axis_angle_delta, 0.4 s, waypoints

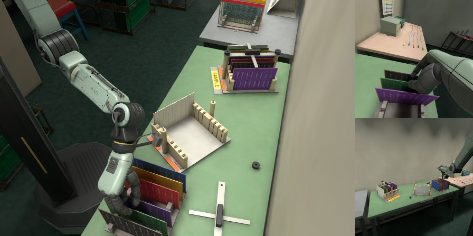R 125 -690 172, 8 -34 -94, -92 -38 5, 3, tips 19 40 149, 22 72 150, 8 52 89, -14 49 80. Base. Camera 64 -1045 901, 36 58 -73, 85 -53 -1

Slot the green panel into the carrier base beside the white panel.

position: 0.1 0.0 -1.1; rotation: -0.56 0.56 0.60 0.1; gripper: 0.3; thumb: 0.0 0.1 0.0; middle: 0.0 -0.1 0.0; ring: 0.0 0.0 0.0
